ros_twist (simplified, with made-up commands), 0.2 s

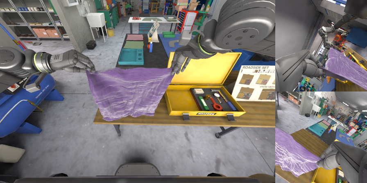R 426 -132 1216, -1 21 -98, 100 -2 -1, 0, tips 11 35 105, 15 42 105, 2 39 106, -11 39 102, -23 40 91. L 429 175 1215, 36 -62 -70, 1 75 -66, 0, tips 9 -33 106, 15 -41 105, 2 -40 106, -10 -38 102, -23 -40 92. Base. Head 0 48. Camera 134 1 1421, 67 0 -74, 0 -100 0

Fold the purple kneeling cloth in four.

right_twist: {linear: {x: -0.181, y: -0.007, z: -0.116}, angular: {x: 0.01, y: 0.76, z: 0.00}}
right_gripper: {position: 0.000}
right_thumb: {thumb_x: 0.000, thumb_y: 0.000, thumb_z: 0.000}
right_index: {index_x: 0.000, index_y: 0.000, index_z: 0.000}
right_middle: {middle_x: 0.000, middle_y: 0.000, middle_z: 0.000}
right_ring: {ring_x: 0.000, ring_y: 0.000, ring_z: 0.000}
right_little: {little_x: 0.000, little_y: 0.000, little_z: 0.000}
left_twist: {linear: {x: -0.184, y: -0.002, z: -0.116}, angular: {x: 0.14, y: 0.60, z: -0.08}}
left_gripper: {position: 0.000}
left_thumb: {thumb_x: 0.000, thumb_y: 0.000, thumb_z: 0.000}
left_index: {index_x: 0.000, index_y: 0.000, index_z: 0.000}
left_middle: {middle_x: 0.000, middle_y: 0.000, middle_z: 0.000}
left_ring: {ring_x: 0.000, ring_y: 0.000, ring_z: 0.000}
left_little: {little_x: 0.000, little_y: 0.000, little_z: 0.000}
cmd_vel: {linear: {x: 0.000, y: 0.000}, angular: {z: 0.00}}
head: {pan: 0.00, tilt: 0.00}
